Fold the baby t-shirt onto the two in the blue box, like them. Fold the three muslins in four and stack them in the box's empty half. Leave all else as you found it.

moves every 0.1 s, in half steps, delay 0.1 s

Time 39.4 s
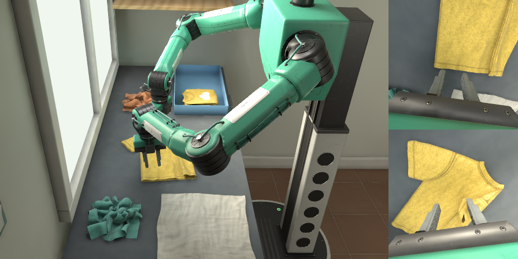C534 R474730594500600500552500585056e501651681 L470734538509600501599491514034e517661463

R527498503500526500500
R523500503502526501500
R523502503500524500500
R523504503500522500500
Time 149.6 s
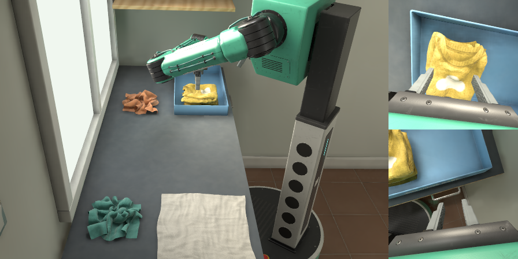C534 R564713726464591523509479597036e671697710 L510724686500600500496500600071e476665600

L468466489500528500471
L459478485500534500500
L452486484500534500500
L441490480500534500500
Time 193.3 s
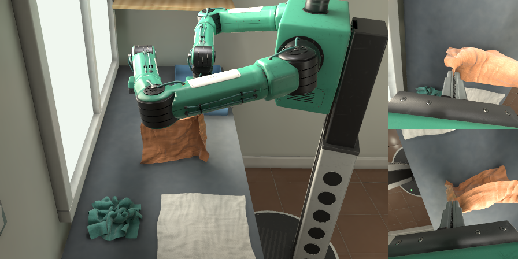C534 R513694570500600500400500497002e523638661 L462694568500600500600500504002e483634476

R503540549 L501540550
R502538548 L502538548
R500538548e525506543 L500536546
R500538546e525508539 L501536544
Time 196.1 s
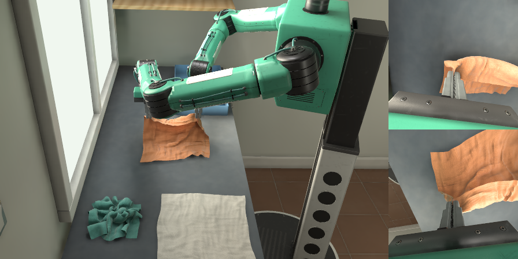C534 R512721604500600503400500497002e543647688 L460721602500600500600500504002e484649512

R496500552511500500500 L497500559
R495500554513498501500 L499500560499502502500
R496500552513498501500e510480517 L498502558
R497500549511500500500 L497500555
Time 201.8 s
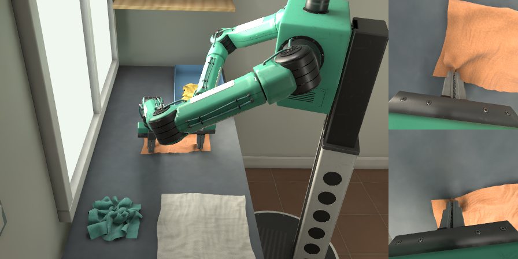C534 R515749588498600500401498487002e540664673 L464750581495600500599505513002e489662497

R504500500502502501507 L499500497
R507500499500500500506 L498498499500500500504
R509500499 L496498498
R508500501499500502506 L497500501499500502505
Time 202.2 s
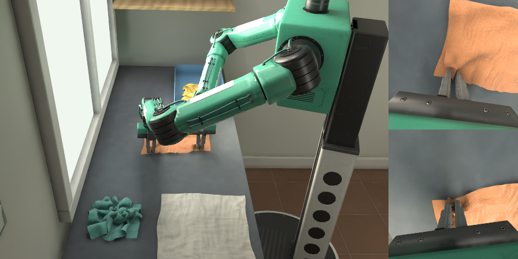C534 R515749588498600501401498488013e540664672 L463750581495600500599505513010e489662497

R508498501 L498500499
R508498501500500500506 L498500499500500500504
R508500501 L496500498
R508502501500500500506 L496502498500500500504
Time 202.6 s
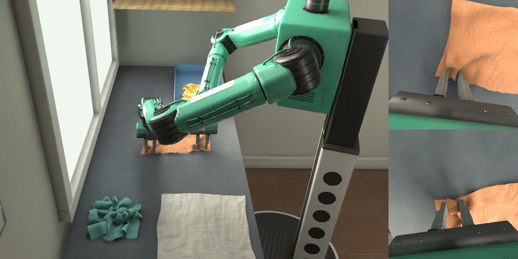C534 R517749588497600500401497488025e541665673 L462750581495600500599505513020e489662497

R508502501 L494502498
R508502501500500500506 L496500498499500502504
R508502501 L494500498
R509502499500500500505 L496500498500500500504
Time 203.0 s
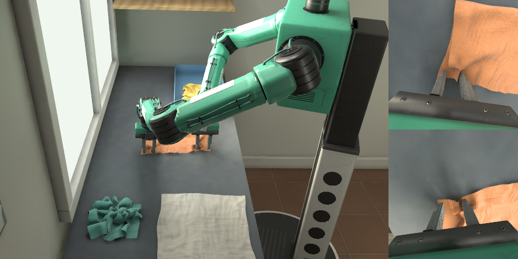C534 R518750588497600500401497488037e541665674 L461750580495600500599505513028e489662497

R511502500 L496502498
R508502501 L496500498
hold
R502502501
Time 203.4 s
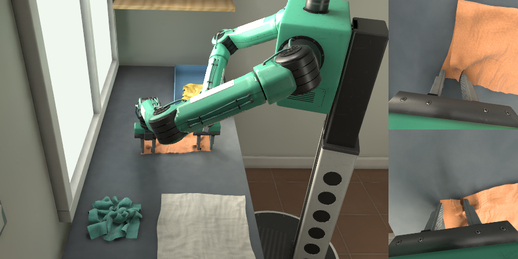C534 R520751588497600500401497488042e542666674 L460750580496600500599504512032e489662498

L500500500499500502500
hold
hold
R502490501
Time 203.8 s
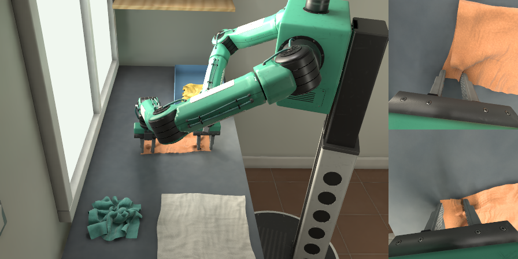C534 R520751588497600500401497488042e542666674 L460750580495600500599505512032e489662498

R500478500 L501502498500500500500
R496472500 L501500498501500498500
R492476503 L501500498502498496500
R479486509 L500500500500498496500
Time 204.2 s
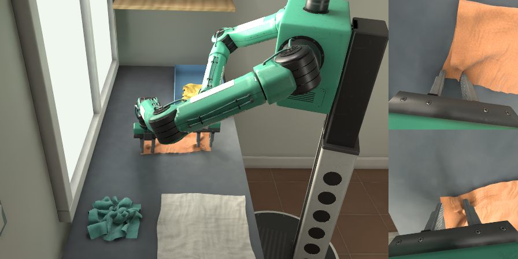C534 R519747589497600500401497488042e541664675 L460750580497600500599503512032e489662498

R467496512 L500500500500500496500
R471504512
R482510508 L503498499502500496500
R491516505 L503498499
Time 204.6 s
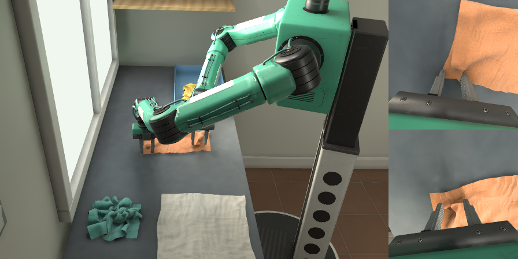C534 R513747591497600500401497488042e541662675 L460750580500600500599500513032e489663498

R497518503 L503500499499500497500
R500512500
L502498501
hold
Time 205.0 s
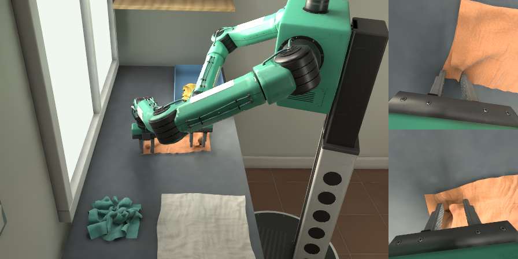C534 R512750591497600500401497488042e541664675 L460750580502600500599498513032e489663498

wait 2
R502500501 L503500499
R502502501 L503502499
R502504501
R503504499 L503502499500500500496
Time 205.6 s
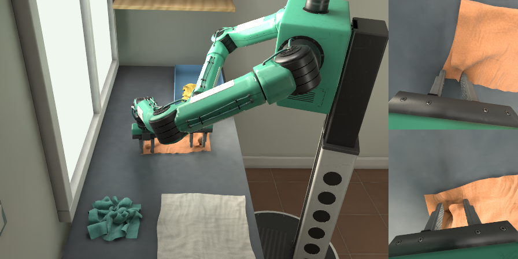C534 R512750591497600500401497488042e541664675 L460750580502600500599498513032e489663499

R503504499 L504504500
R502504501500500500504 L506504500500500500495
hold
R506504500500500500506 L507502499500500500496
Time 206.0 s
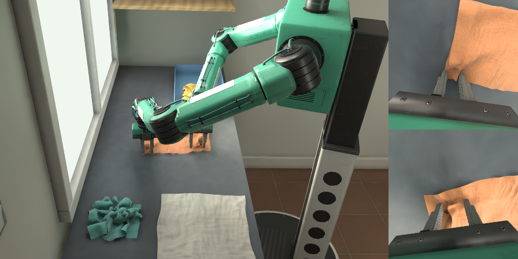C534 R512751591497600500401497488045e541664675 L460751580501600500599499513024e489663499

R508504501 L509504499
R510504502500500500505 L509504499500500500496
R510504502
R508504501500500500504 L509504499500500500496
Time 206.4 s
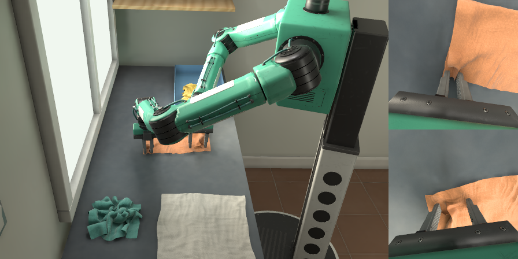C534 R513751591498600500401498488054e542664675 L461751580501600500599499513016e489663498

R508504501
R510504502502500501505 L509502499500500500497
R510504502 L509504499
R508504501500500500504 L507504499498500499497
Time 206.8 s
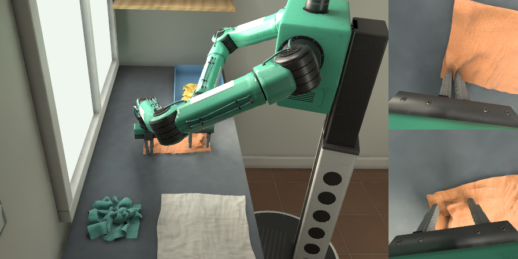C534 R514751592498600500401498488062e542664675 L462751581501600501599499513008e489663498

R508504501 L509504499
R508504501
L509504499
L509504499
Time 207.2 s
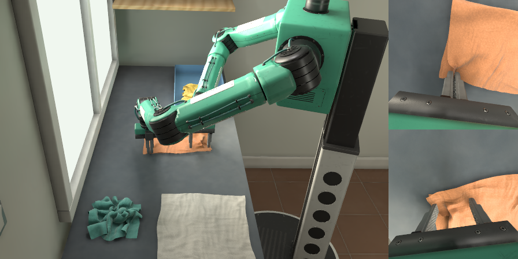C534 R515751592498600500401498488065e542664675 L463750581501600500599499513003e489663498

hold
hold
hold
L507494499499500502500
L512492498501502503500
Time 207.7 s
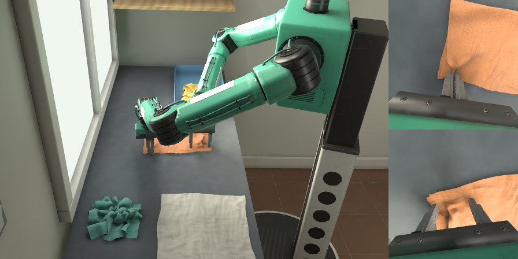C534 R515751592498600500401498488065e542665676 L463750581501600500599499513003e489663498

L513492501502502505500
L513494501501500509500
L514498502499500508500
L514502502499500508500
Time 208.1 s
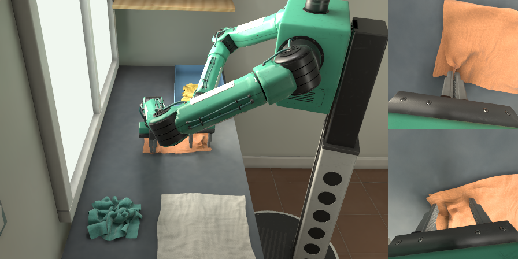C534 R515751592498600500401498488065e542665676 L466749581496600500599504512003e489663496

hold
L504500500
hold
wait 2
L498498499499500502507
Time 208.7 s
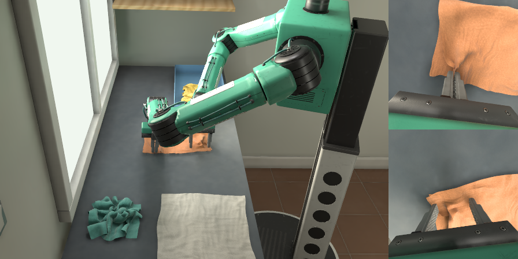C534 R515751592498600500401498488065e542665676 L467750581494600500599506512003e490663496

L496500500499500502513
L494500500
L494500498500500500506
L494500498
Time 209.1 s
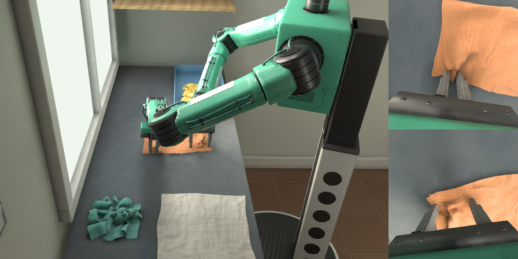C534 R515751592498600500401498488065e542665676 L466750581493600500599507512022e490663496

L494500500500500500507
L494500500
L494500500500500500506
L492498499
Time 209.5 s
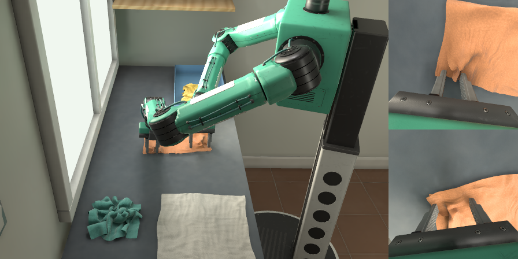C534 R515751592498600500401498488065e542665676 L464750581493600500599507512035e489663496

L494500498
L496500498502500496500
L500500500502500490500
L502502501501500487500
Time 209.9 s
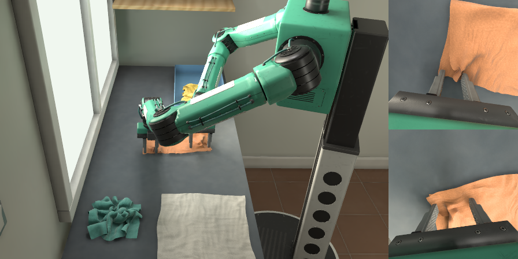C534 R515751592498600500401498488065e542665676 L463750580496600500599504512035e489663497

L502502501499500487500
hold
hold
hold
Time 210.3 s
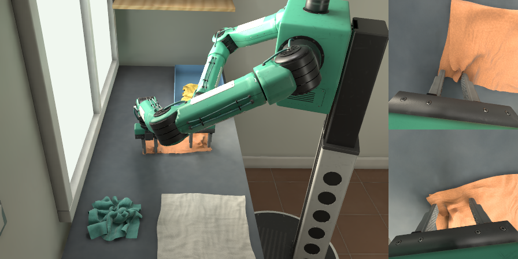C534 R515751592498600500401498488065e542665676 L463750581503600500599497513035e490664498

L503502499
L503504499
hold
L503506499
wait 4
L503506499501500498497
L504506500
L509506499499500497496
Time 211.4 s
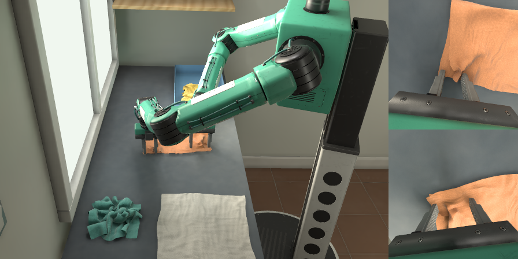C534 R515751592498600500401498488065e542665676 L463750581503600501599497513032e490664498

hold
L511504500499500497496
L511506500
L511506500501502498496
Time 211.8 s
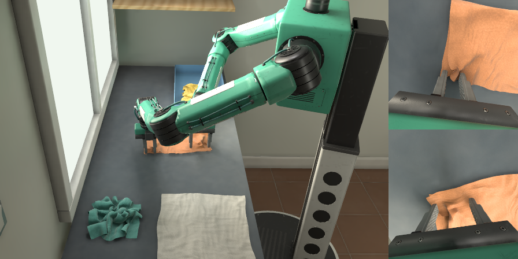C534 R515751592498600500401498488065e542665676 L463750581503600500599497513025e490664498

L511506500
L511506500499500497496
L511506500
L511506500500500496495
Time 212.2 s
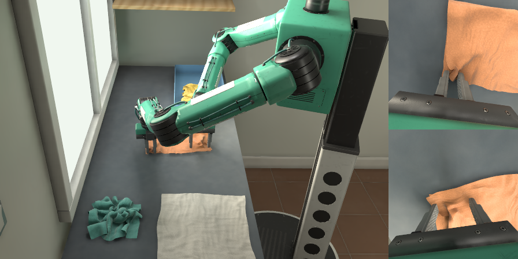C534 R515751592498600500401498488065e542665676 L464750581503600500599497512018e490664498

L512506498
L510506498501500498496
L509506499499500497500
L511506500499500497497
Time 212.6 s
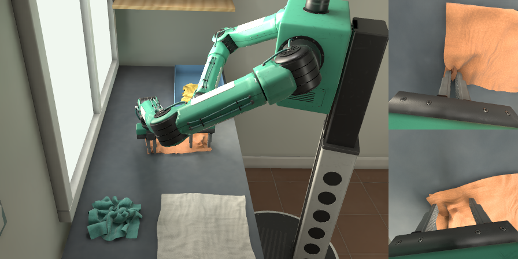C534 R515751592498600500401498488065e542665676 L465750581504600501599496513011e490664497

L511506500
L512506498500500496497
hold
L509506499
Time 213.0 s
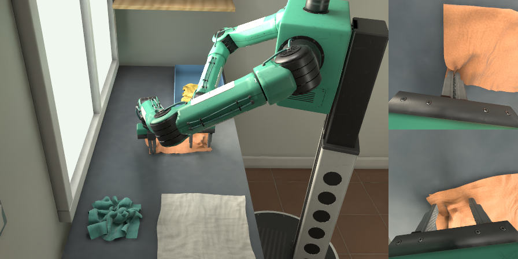C534 R515751592498600500401498488065e542665676 L466750581505600500599495513003e490664498

L511506500
hold
hold
hold
